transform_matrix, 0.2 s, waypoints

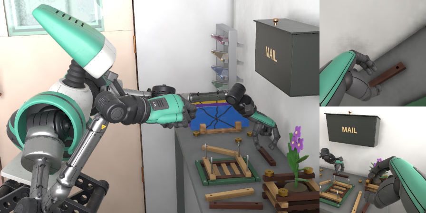R 481 -290 290, 24 66 -71, 90 13 43, 32, tips 15 23 124, 24 70 125, 6 70 125, -10 40 66, -21 39 60. L 758 133 45, 0 0 -100, -98 -19 0, 31, tips 15 -24 124, 24 -70 126, 6 -70 125, -10 -40 66, -21 -39 60. Base. Camera 552 -1305 641, -11 95 -29, 99 10 -4
right matrix: -0.372 0.896 0.242 0.481 0.738 0.128 0.663 -0.290 0.563 0.425 -0.709 0.290; gripper: 0.032; thumb: 0.015 0.023 0.124; index: 0.024 0.070 0.125; middle: 0.006 0.070 0.125; ring: -0.010 0.040 0.066; little: -0.021 0.039 0.060
left matrix: 0.189 -0.982 0.000 0.758 -0.982 -0.189 0.000 0.133 0.001 0.000 -1.000 0.045; gripper: 0.031; thumb: 0.015 -0.024 0.124; index: 0.024 -0.070 0.126; middle: 0.006 -0.070 0.125; ring: -0.010 -0.040 0.066; little: -0.021 -0.039 0.060
base: 0.000 0.000 0.000

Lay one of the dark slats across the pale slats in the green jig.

right matrix: -0.372 0.896 0.241 0.481 0.738 0.128 0.663 -0.290 0.563 0.425 -0.709 0.290
left matrix: 0.194 -0.981 0.004 0.763 -0.981 -0.194 0.001 0.134 0.000 -0.004 -1.000 0.024; gripper: 0.027; thumb: 0.015 -0.027 0.124; index: 0.024 -0.068 0.125; middle: 0.006 -0.069 0.125; little: -0.022 -0.039 0.059
